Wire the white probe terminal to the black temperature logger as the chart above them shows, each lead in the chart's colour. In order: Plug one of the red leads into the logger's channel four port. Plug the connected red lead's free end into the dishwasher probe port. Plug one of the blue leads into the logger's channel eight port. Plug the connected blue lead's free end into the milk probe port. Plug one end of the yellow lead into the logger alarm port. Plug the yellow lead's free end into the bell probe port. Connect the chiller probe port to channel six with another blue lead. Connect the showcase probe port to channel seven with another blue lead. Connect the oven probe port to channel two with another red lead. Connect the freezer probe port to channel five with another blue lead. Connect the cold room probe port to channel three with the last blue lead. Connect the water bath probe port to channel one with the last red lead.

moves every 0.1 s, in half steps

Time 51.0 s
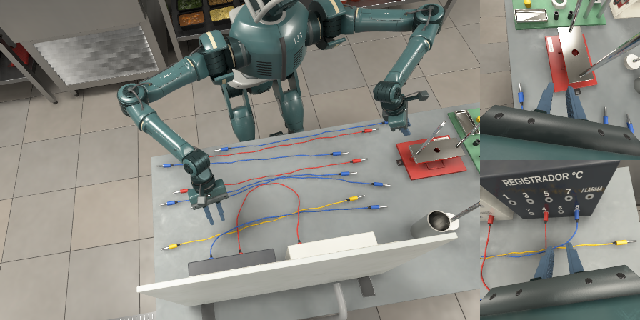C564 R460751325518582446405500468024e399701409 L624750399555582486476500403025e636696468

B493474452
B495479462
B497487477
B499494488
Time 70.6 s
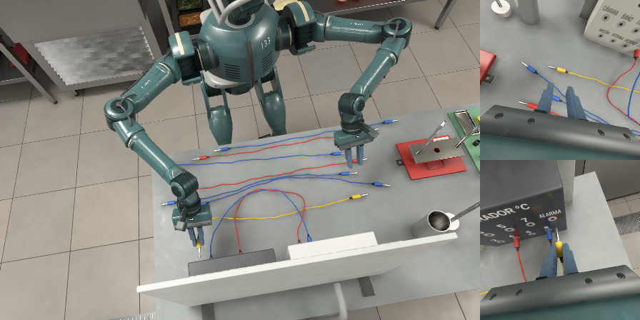C564 R451755307508583444401500485012e395699393 L578750369516582445404500471025e612699461

hold
hold
hold
R501500490498498501500
R503500482
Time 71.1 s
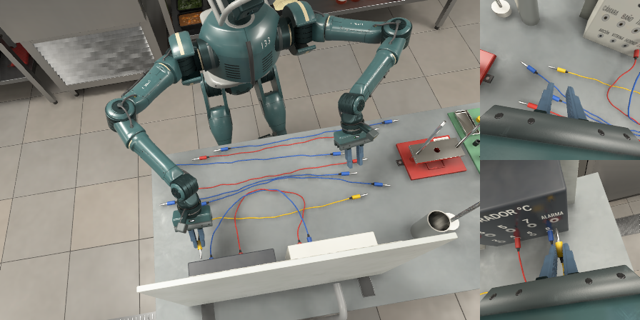C564 R451755306509582444401500484012e396699392 L578750369516582445404500472025e612699461

R506502478
R506500478499500498500
R504500475
R503500473e525498488
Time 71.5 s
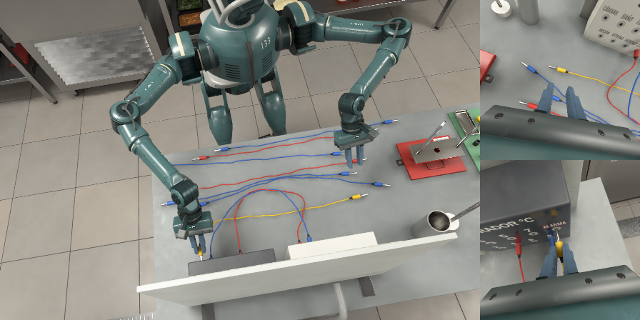C564 R452755302509582444401500484012e400700390 L578750369516582445404500472025e612699461

R505500469
R506498466
R506498459
R507498457
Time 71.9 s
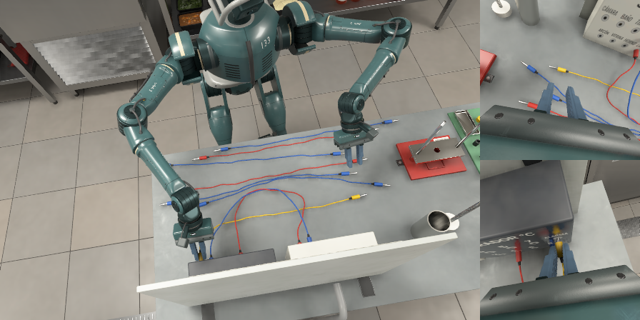C564 R453755296509583445401500484012e406701387 L578750369516582445404500472025e612699461

R506500466
hold
hold
R501500490
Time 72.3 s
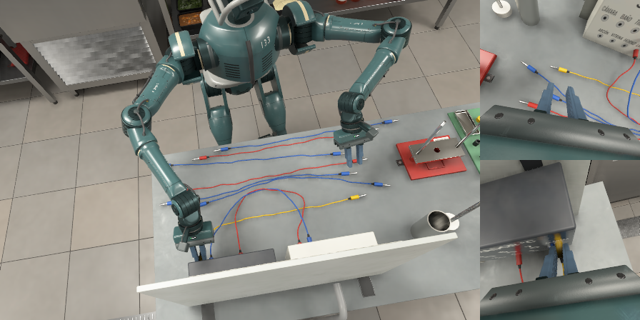C564 R453755295509584446401500484012e408701387 L578750369516582445404500472025e612699461

R500500500
R501500502
R501500502
hold
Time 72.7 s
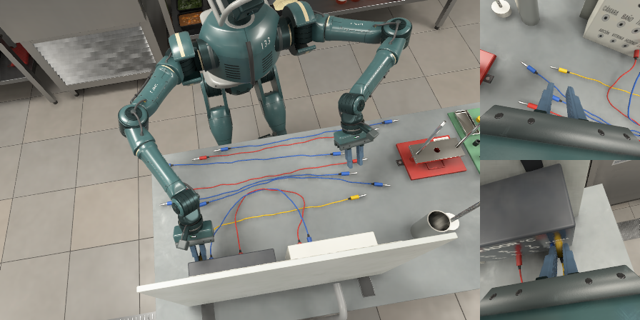C564 R453755295509582444401500484012e405701387 L578750369516582445404500471025e612700461

hold
hold
R501500502500500500512
hold
hold
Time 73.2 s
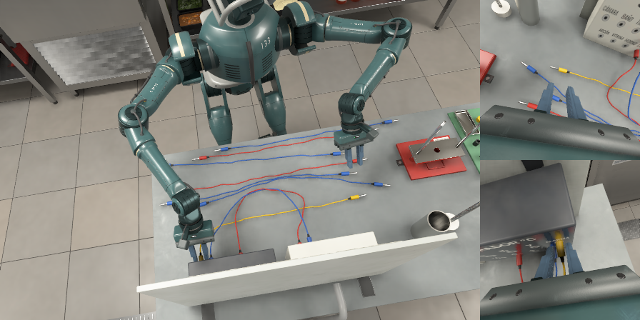C564 R453755295509582444401500484024e405701387 L578750369516582445404500471025e612700461

hold
R498498501 L500500500500498500500
R500490507 L501500502500490500500
R499482514 L503500501500482500500
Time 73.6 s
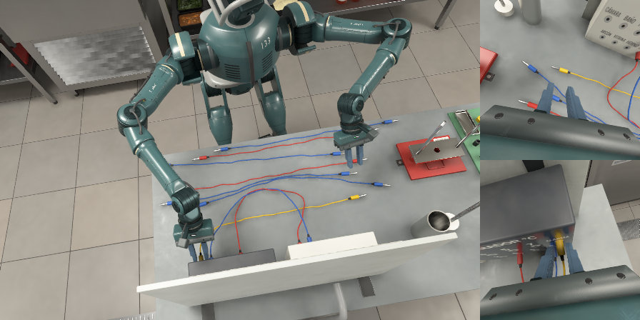C564 R453754296509582443401500484024e405700388 L578751369519582446406500467025e612699460

R498476524 L504500502500472500500
R500474535500498500500 L506500503500466500500
R508478546500496500500 L505500504500462500500
R515488554500496500500 L505500504500462500500
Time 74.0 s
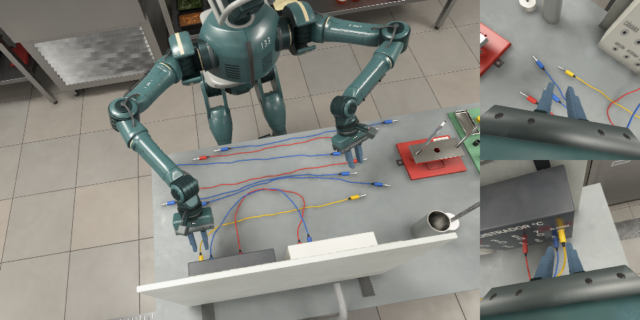C564 R454749305510582443402500482024e399697391 L579750370531582452416499445025e609698455

R523498559500494500500 L505500504501462497500
R526502559502494499500 L505500504501462497500
R526504559502494499500 L505498504500462500500
R527502561500494500500 L503498505500462500500
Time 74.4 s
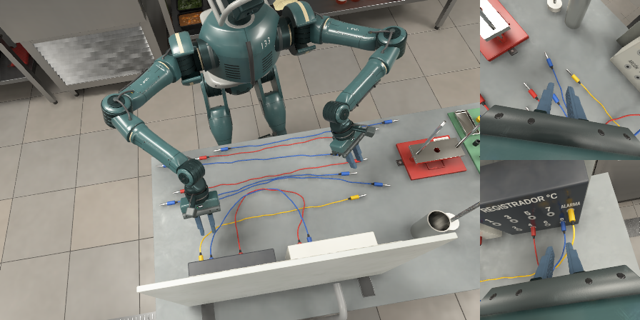C564 R459749317513582444402500478024e394696394 L580750370543582462435499424025e605697449

R527504561501494502500 L504500507500462500500
R526504559500494500500e490488511 L502500508500462500500
R526502559500494500500 L503500505500462500500
R526502559500494500500 L503500505502464499500e475492473
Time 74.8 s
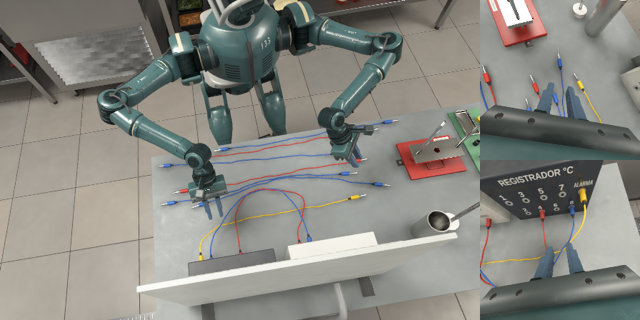C564 R464750330515581444403500474024e391694396 L580750372552582476458499409025e601697443

R523504551502494499500 L503500505502468499500
R516504539 L500500504500476500500
R509500523 L499500503500486500500
hold
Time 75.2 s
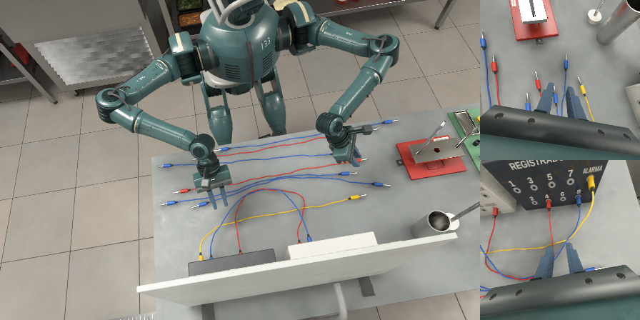C564 R467750337516582445404500472024e390693397 L580750373555582484472500404025e597696440

hold
hold
B500500495
B501500481
B501501464
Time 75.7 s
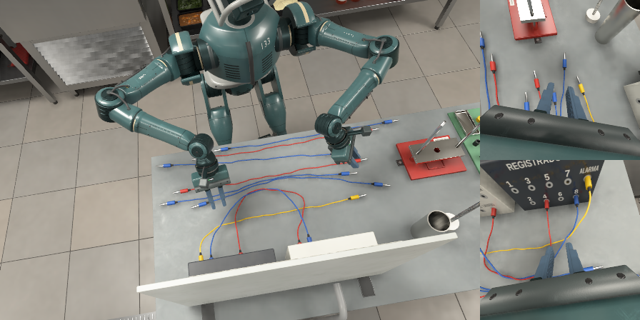C564 R464750337515582444403500474024e389693399 L578750371554582483470500405025e596696437

R500502500500498500500 B501501454
R500500500 B501501457
B501500472
hold
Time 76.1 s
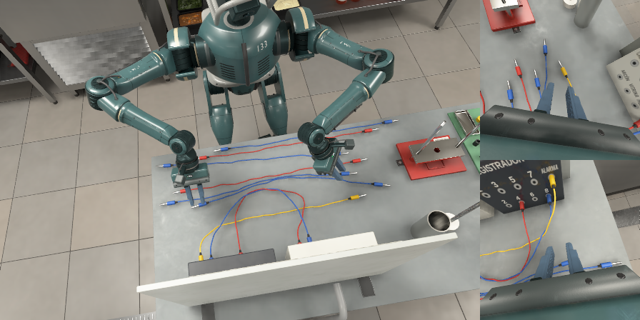C564 R447750340509582443401500484024e379693410 L564750360552582477459500409025e590696424

hold
hold
hold
hold
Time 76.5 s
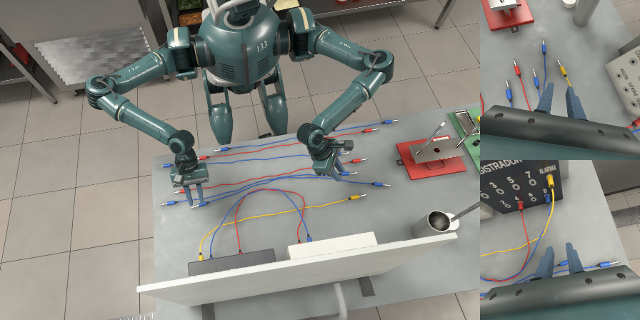C564 R447750340509582443401500484024e379693410 L564750360552582477459500409025e590696424

L504506495500492500500
L511514491500484500500
L517522485500476500500
L519526482500470500500
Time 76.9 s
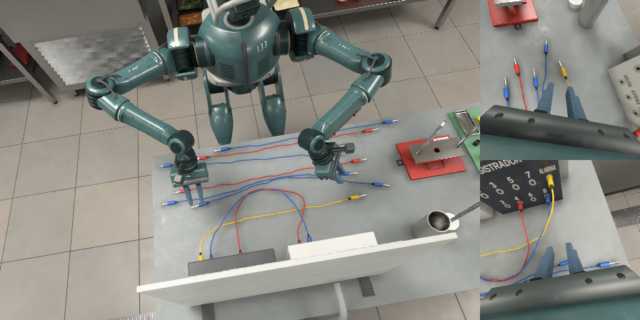C564 R447750340509582443401500484024e379693410 L566753358554582483469500405025e588698422

L521528481499466498500
L519528482499466498500
L519528482499468498500
L519528482500468500500
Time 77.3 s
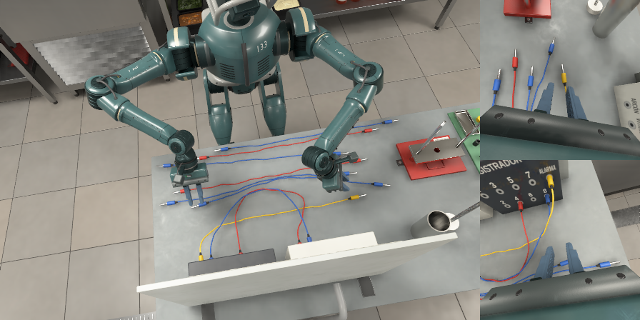C564 R447750340509582443401500484024e379693410 L571759354557582496493500400025e582702417

L519528482500468500500
L519526482497468499500
L517522485497474499500
L512518488500480500500
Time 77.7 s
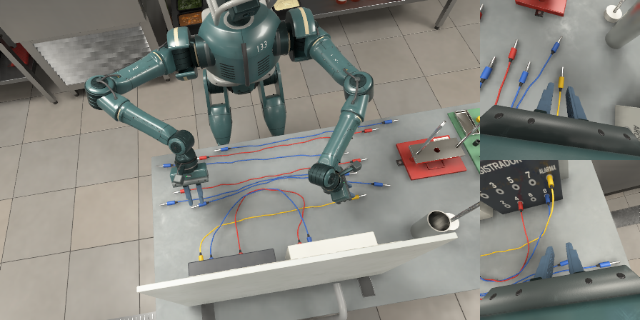C564 R447750340509582443401500484024e379693410 L574765351557582509516500401025e576707413

L508510493500488500500
hold
hold
hold
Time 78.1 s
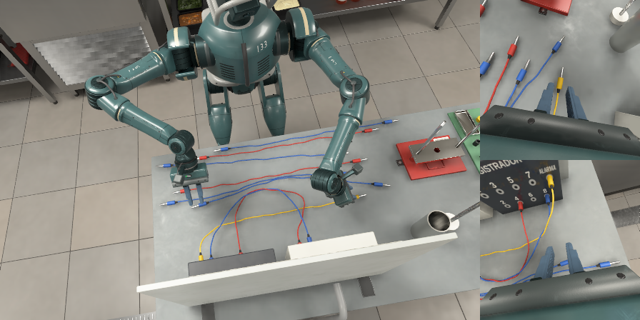C564 R447750340509582443401500484024e379693410 L575766350556582512521500402025e574709412

L517530502
L532558502500502500500
L530562503
L513544502
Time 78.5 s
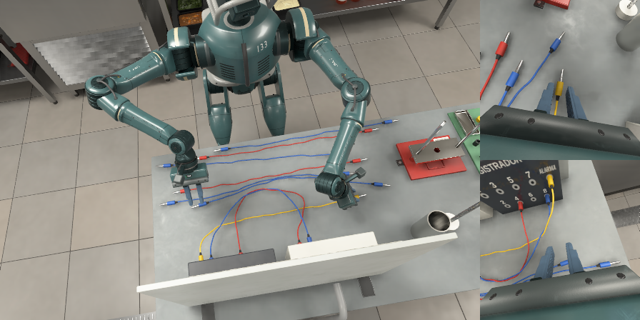C564 R447750340509582443401500484024e379693410 L580775350556582512520500402025e576713413

L504524502
hold
hold
L500504500500500500476
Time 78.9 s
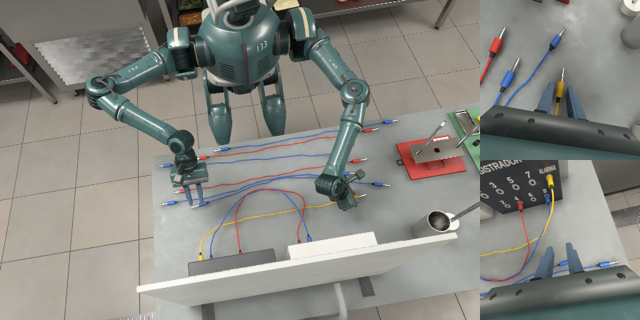C564 R447750340509582443401500484024e379693410 L580777351556582511520500402025e576714413

hold
hold
L502504499
hold
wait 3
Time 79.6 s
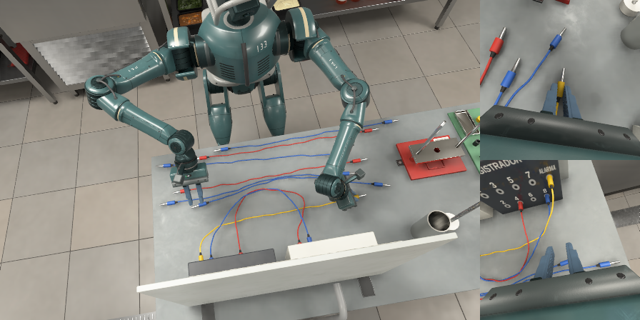C564 R447750340509582443401500484024e379693410 L580777351556582511520500402013e576714413

L495484496500506500500
L487462494500512500500
L478442490500522500500
L471440487500532500500
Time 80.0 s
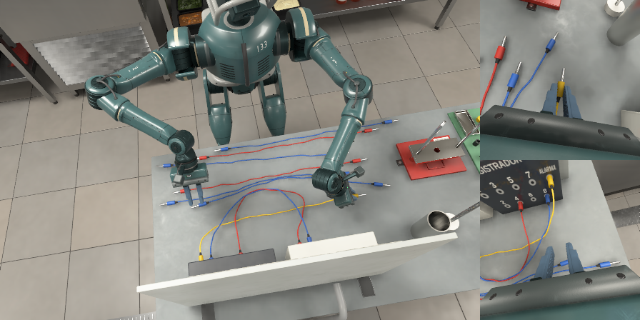C564 R447750340509582443401500484024e379693410 L577769349557582504508500400013e577710413

L471456482500536500500
L473474481500536500500
L474486480500536500500
L474488480500538500500
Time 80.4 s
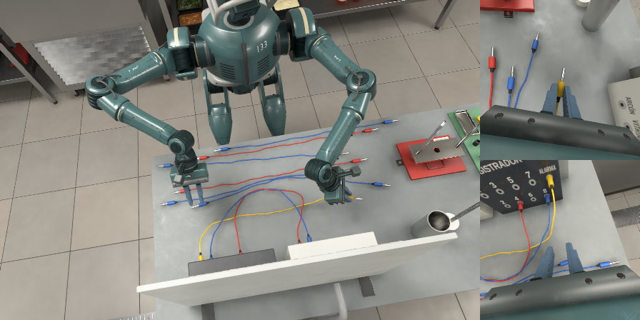C564 R447750340509582443401500484024e379693410 L571764345557582489482499402013e579705414

L474488480500538500500
L475486482500538500500
L475488482501536502500
L474486480500536500500
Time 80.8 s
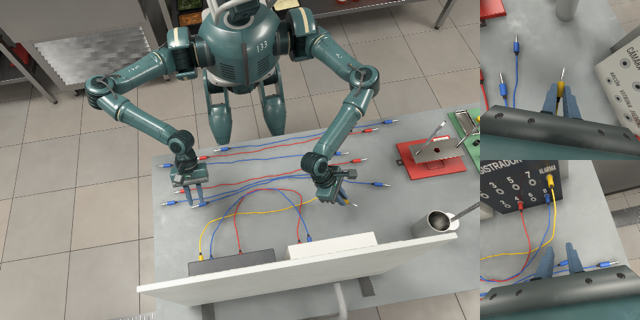C564 R447750340509582443401500484024e379693410 L566761341552582474456500410013e581703416

L473486481500538500500
L471486482500538500500
L471488482500538500500
L473488481500536500500
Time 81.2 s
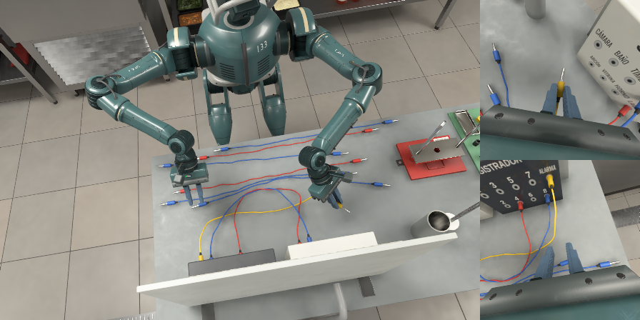C564 R447750340509582443401500484024e379693410 L560758337543581461433500426013e582701417

L474488483500536500500
L472486484499538503500
L472486484498538501500
L471486482500538500500
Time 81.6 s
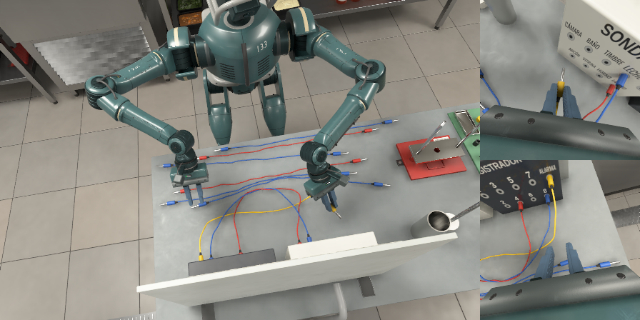C564 R447750340509582443401500484024e379693410 L554755334531581450415500447013e585700419

L470490481500536500500
L471492478500536500500
L471498466500538500500
L470502457500536500500
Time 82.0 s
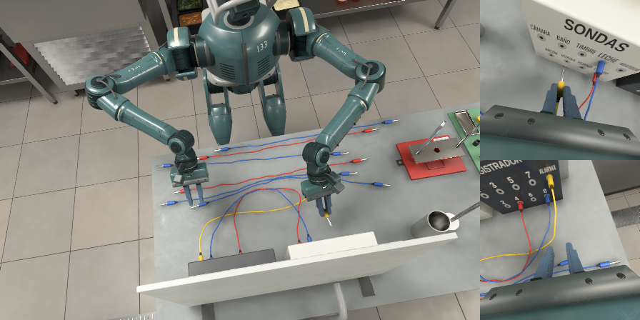C564 R447750340509582443401500484024e379693410 L548754328517581444404500471013e585701419

L474506455498530501500
L479506461498524501500
L489504477500514500500
hold
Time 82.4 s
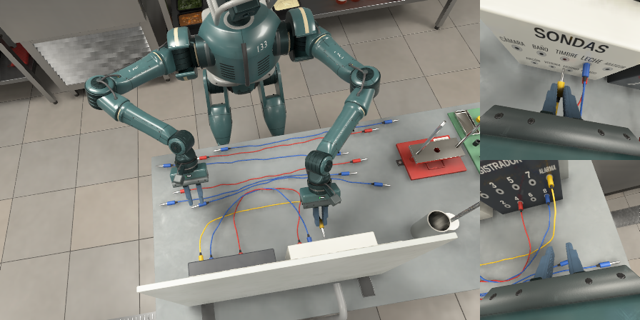C564 R447750340509582443401500484024e379693410 L545755321508581443401500486013e581704416

hold
hold
L507500491
L508500482
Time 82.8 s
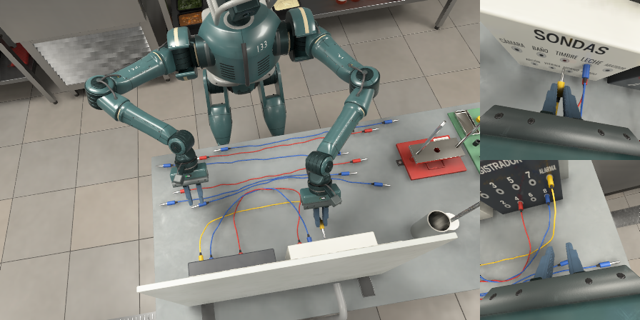C564 R447750340509582443401500484024e379693410 L545755320508581442401500485013e581704416

L507500477
L505500476
L504498475
L504498472
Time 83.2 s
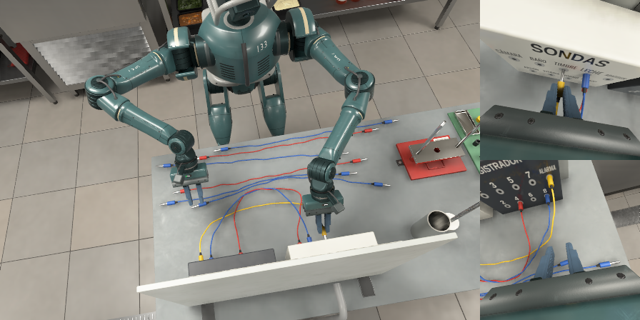C564 R447750340509582443401500484024e379693410 L546755315508582443401500486013e577705414

L505498469
L506498466
L507498461
L508498458495500499500
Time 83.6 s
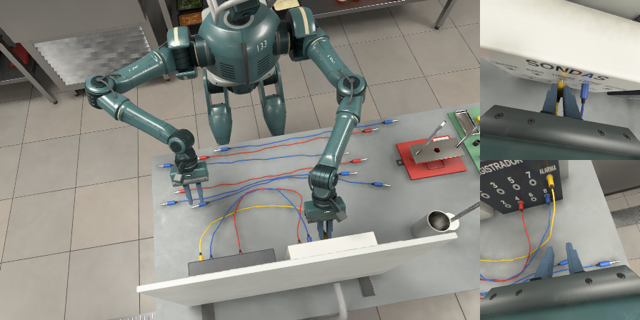C564 R447750341509582443401500484024e379693410 L547755310508582444401500485013e571707411

L508498465
hold
L505496476493500500500
hold
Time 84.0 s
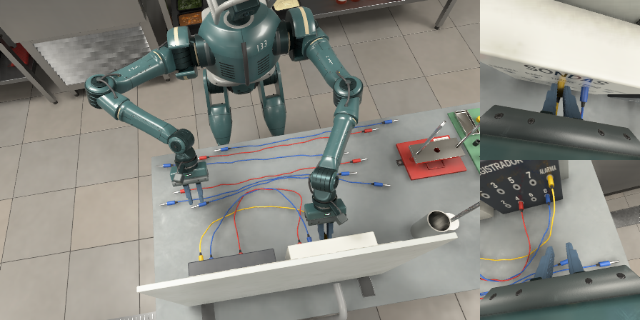C564 R447750341509582443401500484024e379693410 L547755309508583445401500485013e568708410

hold
L503498489
L503498501
L501498502
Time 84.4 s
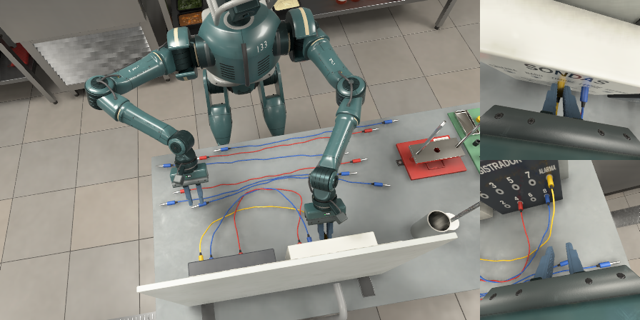C564 R447750340509582443401500484024e379693410 L547755309508582443401500485013e570707410

L499496503
hold
hold
L501496502500500500512
hold
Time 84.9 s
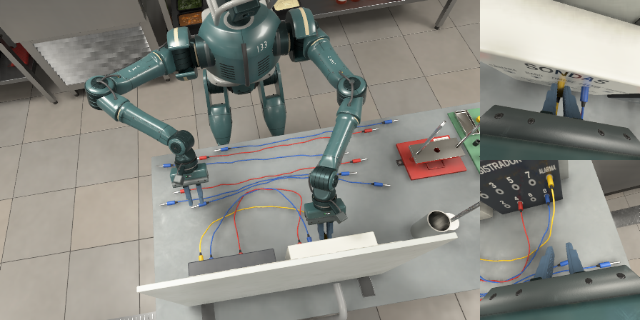C564 R447750340509582443401500484024e379693410 L547755309508582443401500485016e571707411

hold
hold
R500500500500502500500 L498500501
R500502500500510500500 L497488511
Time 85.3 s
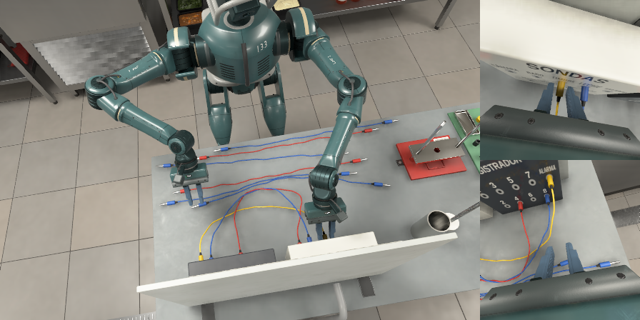C564 R447750340509582443401500485024e379693410 L547755310508582443401500485025e571707411

R501506502500518500500 L499476522500498500500
R501510502500528500500 L511466535500492500500
R499512503500534500500 L523466547500486500500
R499512503498536501500 L538472549500478500500
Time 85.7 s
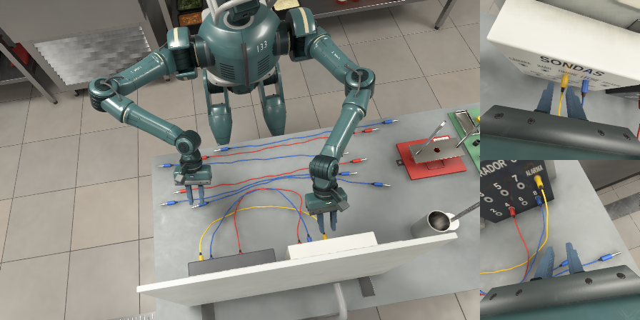C564 R447752340499582443400501503024e383692407 L549748316512581443402500480025e578702415

R500510504498538501500 L547484549503472501500
R500512504500538500500 L552494546503468501500
R500512504500538500500 L551498544502468499500e528482523
R500512504500538500500 L550504542502468499500e524484521
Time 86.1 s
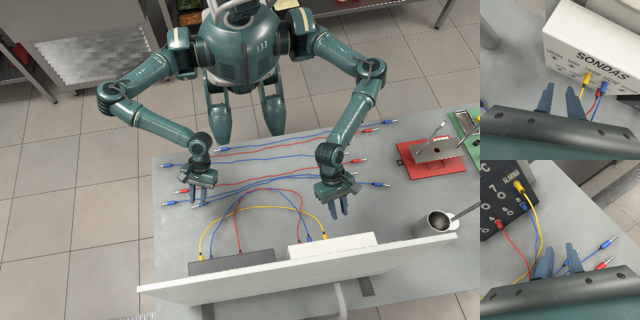C564 R447755341483582445405500530024e391692402 L560746326523582447409500459025e585698420

R500510504500538500500 L548508542500468500500
R501512506500536500500 L547514540501468502500
R501512506500536500500 L544518539500468500500
R501512506500538500500e541498483 L543522537502468499500
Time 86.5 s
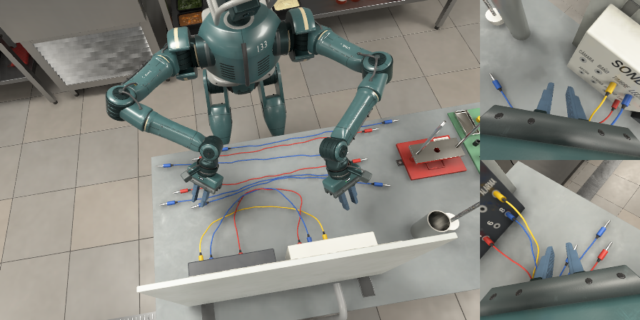C564 R447757342469582452416500555024e398692398 L569749335535582454421499439025e590697424

R501512506500538500500 L542524540502468499500
R501510506500538500500 L544524539500468500500
R502512508500538500500 L542524540500470500500
R502512508500536500500 L541524538502470499500
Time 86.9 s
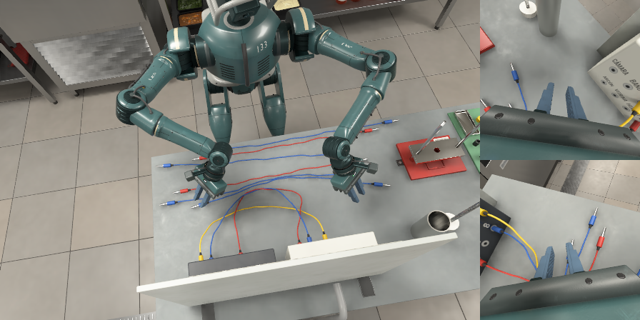C564 R448760344457582463435500576024e406693395 L578754343544582463436500423025e594699427

R502512508500536500500 L541524538500468500500
R502512508500538500500 L541524538500468500500
R502512508500538500500 L540524541500468500500
R504512507500536500500 L542524540500468500500
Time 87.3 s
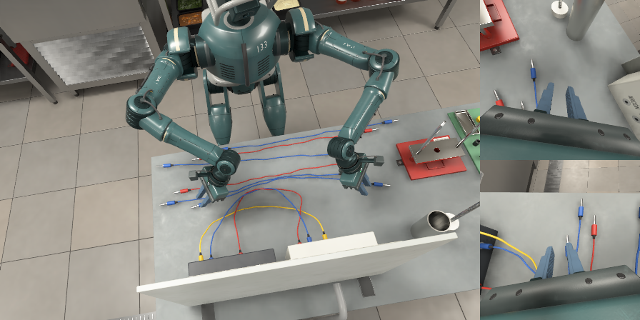C564 R448762345448582476458500591024e413696392 L587759351552582474456499410025e597701429

R502512508500536500500 L540524541502468499500
R505512509500538500500 L539524539503468501500
R505512509500538500500 L538522538500470500500
R504510507500530500500 L533520532500474500500
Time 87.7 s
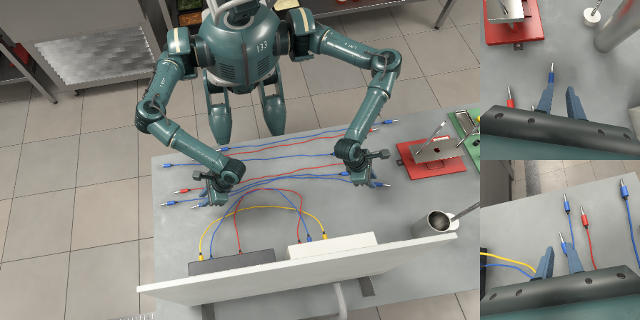C564 R449765347444582491484500599024e419700390 L595764359556582487477500403025e600703432

R503508505500524500500 L525516527500480500500
L514508515500488500500
R501502502500504500500
hold
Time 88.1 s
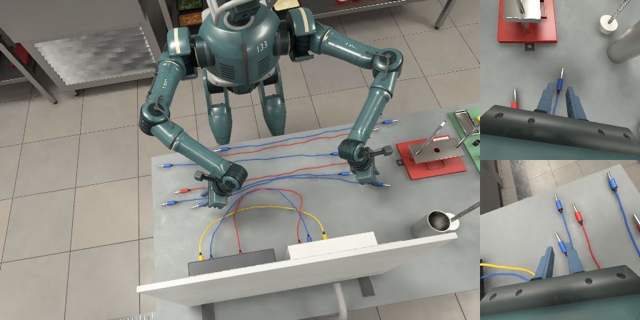C564 R449766348443582498496500600024e421701390 L599766363557582492487500401025e601704433

R500500500 L500500500
R500500500500498500500
R499500503500486500500 L503500501
R500500507500472500500 L503500501500502500500
R499498510500464500500 L503500501
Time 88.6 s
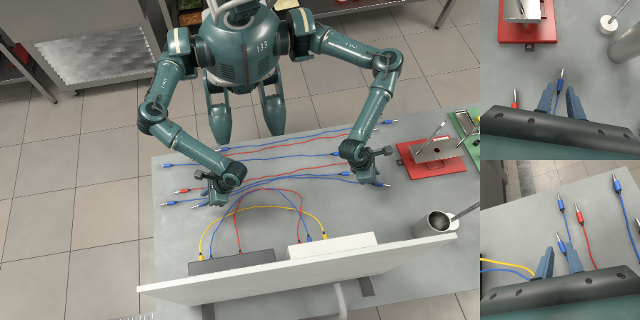C564 R449766349443582492486500599024e419700390 L599766363557582492487500401025e601704433

R499498510500466500500 L503500501500502500500
R500500504500478500500
hold
hold
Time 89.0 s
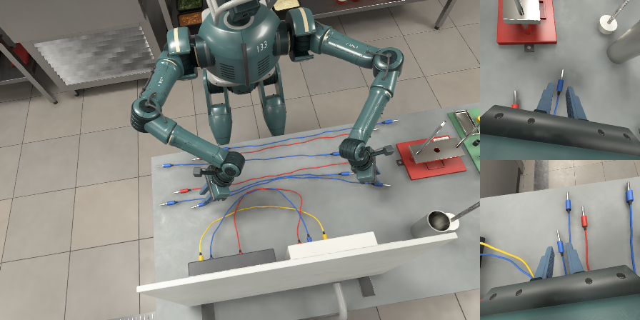C564 R449766350446582482469500595024e415698391 L600766363557582492486500401025e602704433

hold
R488524495500502500495 L503506498
R479548492 L507516496
R482552492501502502500 L509524495
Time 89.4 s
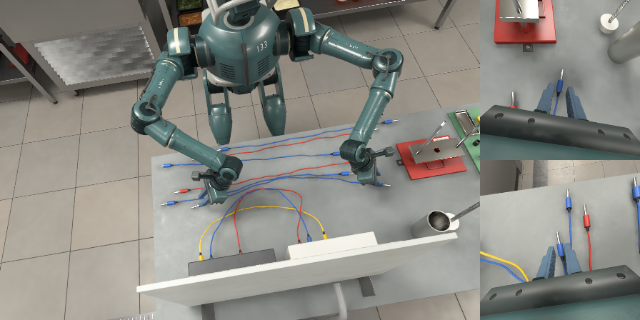C564 R447772349445582483470500595019e414701391 L600768363557582492486500401025e602705433

R495540496 L511528496502500499500
R502522499 L511528496
R501508497 L508526498
R500500496 L504520500
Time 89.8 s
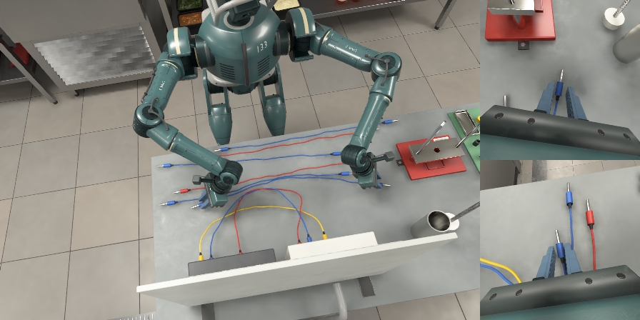C564 R446776348445582483471500596019e415704390 L602774362557582492486501401025e601707432

R501500497 L504516500
R502504499 L503514498
R502508499 L502514499
R500510500 L500512500
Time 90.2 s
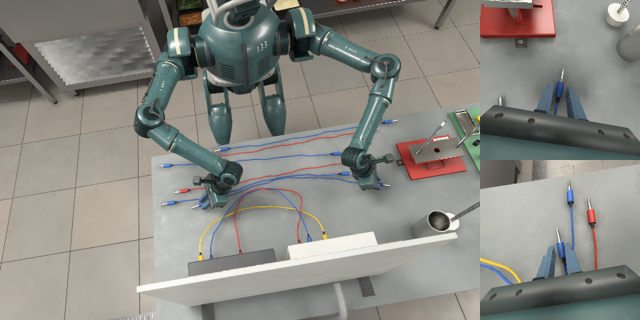C564 R447777348445582483471500596019e415705390 L603777362557582492486501401025e601709432

R500510500 L500510500
hold
R500506500
L500504500501500502500
R500506500500500500481 L500504500501500502476
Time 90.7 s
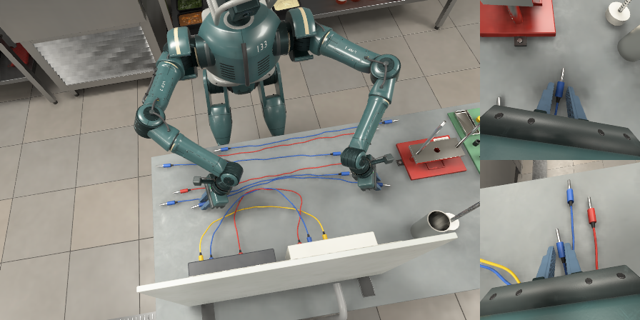C564 R447778348445582483471500596019e416705390 L603777362557582492486500401025e601709432

hold
R500506500502500499500
hold
hold
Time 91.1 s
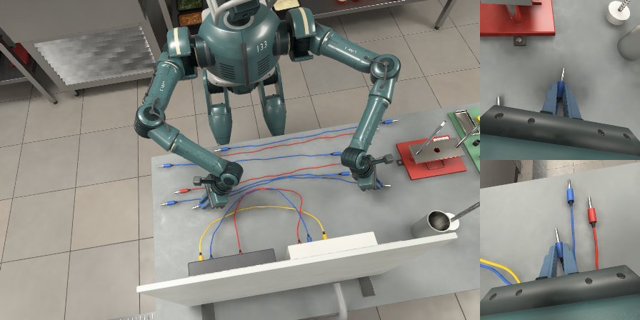C564 R447778348445582483471500596013e416705390 L603777362557582492486500401013e601709432

hold
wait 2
R502482499 L498480501
R505460497 L497458502
R509444495 L494442501e500468504
